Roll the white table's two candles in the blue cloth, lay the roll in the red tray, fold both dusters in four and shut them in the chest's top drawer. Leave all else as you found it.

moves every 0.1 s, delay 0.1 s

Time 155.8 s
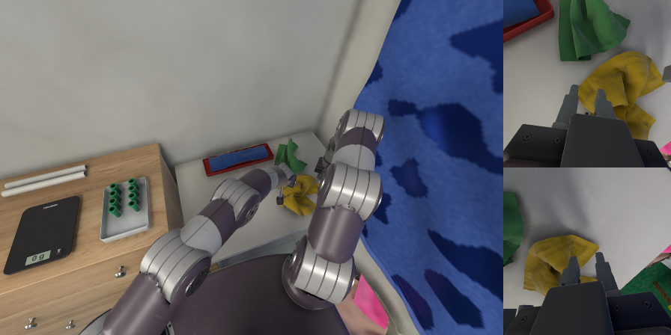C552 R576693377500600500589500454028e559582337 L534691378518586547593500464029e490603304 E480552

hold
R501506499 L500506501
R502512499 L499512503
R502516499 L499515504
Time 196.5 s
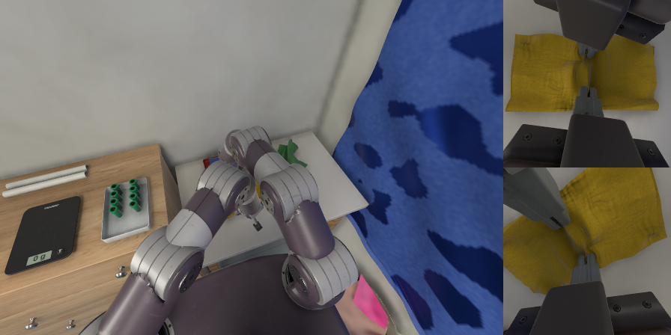C552 R478704374502600494402500479002e498595337 L487703356481585548593500537002e485590305 E480552

hold
hold
hold
hold
R499498499 L500500499501504500500
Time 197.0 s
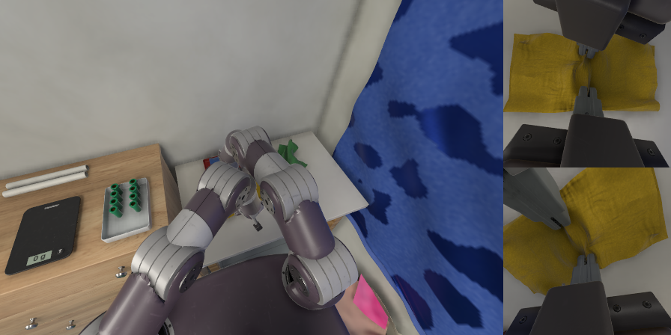C552 R478705374502600494402500479002e498595338 L487705356481585548593500537002e485591306 E480552

R499494499499500500500 L500499499501507500500
R500491499 L501497499501509500500
R500491499 L501495499501510500500
R500491499 L500494498501509500500
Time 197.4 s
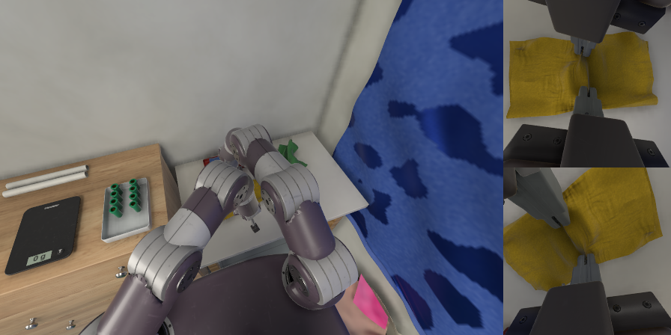C552 R478702374502600493402500479002e498594337 L488704356486585551596500526002e484590305 E480552

R500490500 L500493498501508500500
R500489500 L500490499501506500500
R500489500 L499489498500505500500
R500490500 L499487498500505500500
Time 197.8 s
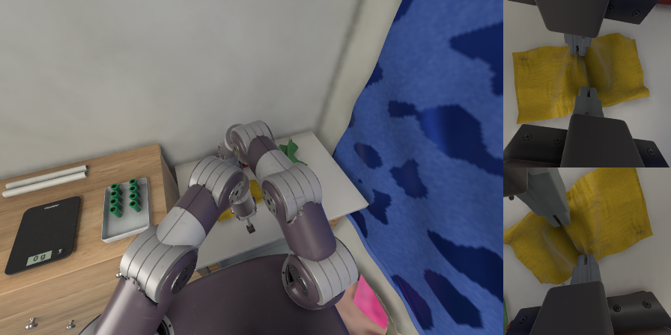C552 R479697374502600493402500479002e499589337 L488699356492584554599500515002e482585305 E480552

R500491499 L499486498500505500500
R500491499 L500486499500504500500
R500492500 L499487499500503500500
R500496500 L499493498
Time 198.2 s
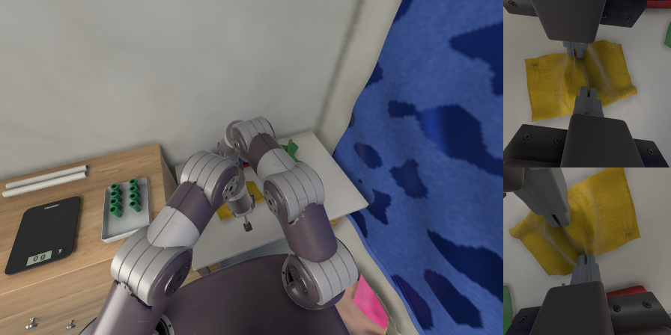C552 R479694374502600493402500479002e500587336 L488694356495584554600500510002e480581304 E480552

L500498498500501500500
hold
hold
R499495499501501500500 L499495498
R500489499 L499489498
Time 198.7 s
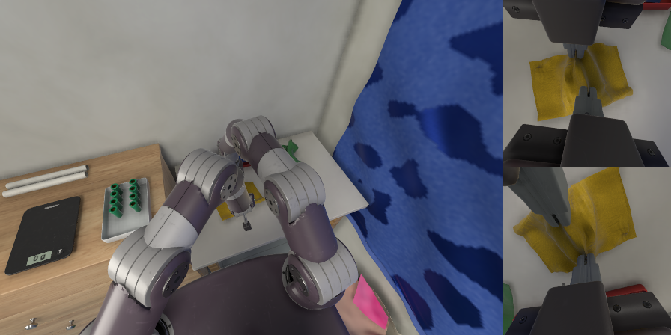C552 R479693374502600492402500479002e500586336 L488692356495584554600500509002e479579303 E480552

R500486500501502500500 L499486498500501500500
R500486500501502500500 L499486498
R500485500501502500500 L499485498
R500484499501502500500 L498484497500501500500
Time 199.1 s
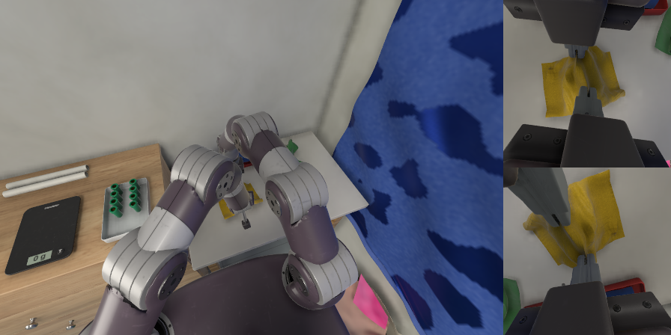C552 R479687374501600493402500482002e501580334 L487686356496584554600500508002e477573301 E480552

R500483499502502500500 L497483497
R500483499502502500500 L497483497
R500484499502502500500 L496484497
R500485499502501501500 L496485497
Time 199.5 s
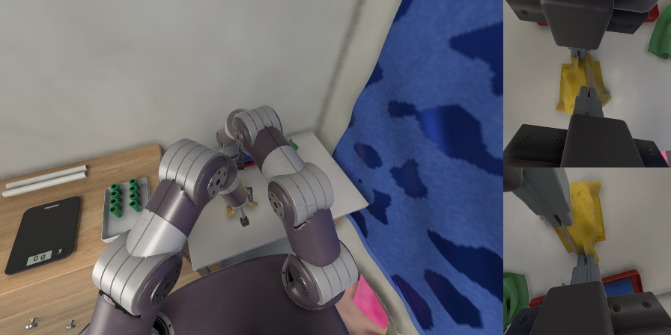C552 R479679374501600495401500485002e502574331 L486678355496584555600500507002e475566298 E480552

R501486499502501501500 L495487496
R501488499502501500500 L496489496
R500493499 L497494497
hold
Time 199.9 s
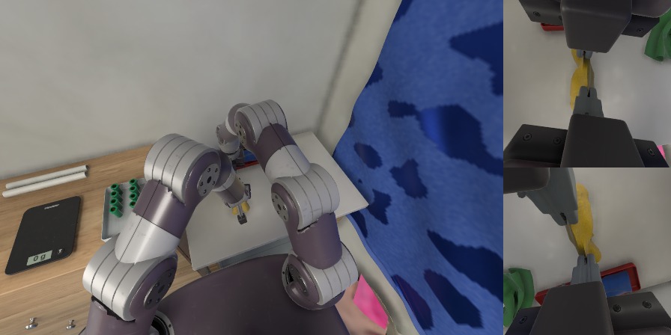C552 R480673374500600498401500486002e503570329 L485673354496584555600500507002e473562296 E480552

hold
hold
hold
hold
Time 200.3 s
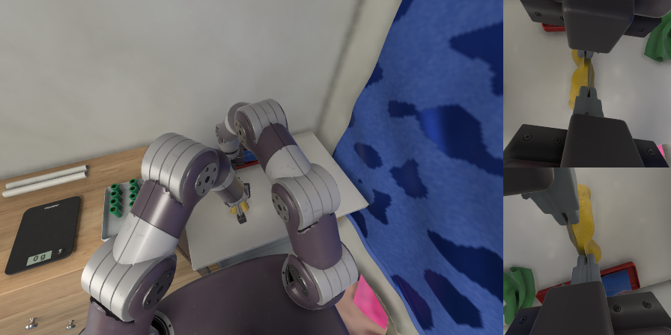C552 R480673373500600498401500486002e503570329 L484673354496584555600500507002e473562295 E480552

hold
hold
hold
R499501499 L498501498
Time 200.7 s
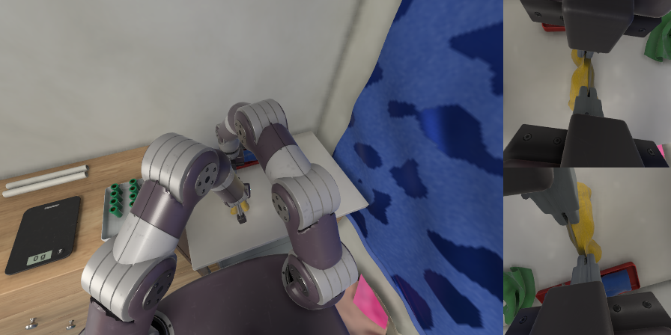C552 R480673374500600498401500486002e503570329 L484673354496584555600500507002e473562296 E480552

R495503498 L494503497
R491506496 L490506495
R489507495 L488507494
R489507495 L488507494
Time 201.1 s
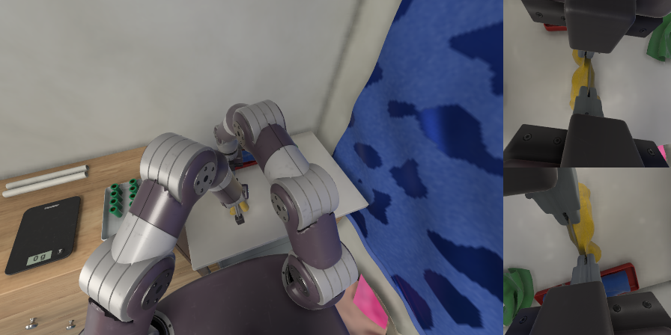C552 R478674373500600498401500486002e502571329 L482674354496584555600500507002e472563296 E480552

R489508495 L489508494
R489509495 L489509494
R488510496 L488510495500501500500
R488511496 L487511495
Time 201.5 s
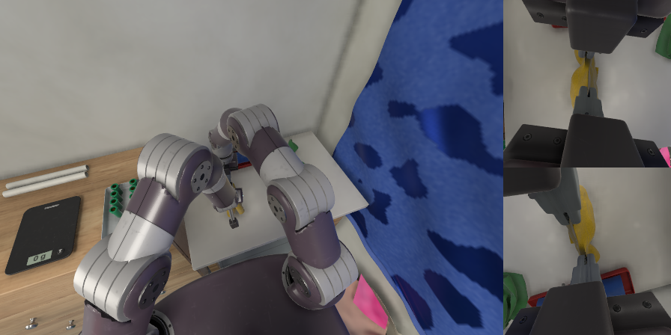C552 R473678371500600498401500486002e498574329 L477677352497584555600500507002e469565298 E480552

R488512496 L487512495
R488512496 L487512495
R488512496 L487512495500501500500
R487512496 L487512495
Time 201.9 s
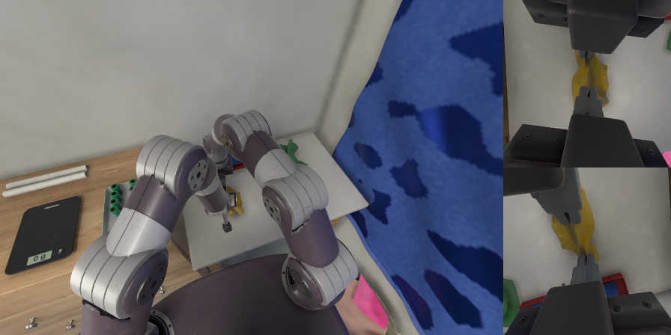C552 R468683370500600498401500486002e495579329 L472682350497584555600499506002e467568301 E480552

R486512496 L486513495
R486512496 L486512495
R486512496 L485512495
R486512495 L485512495
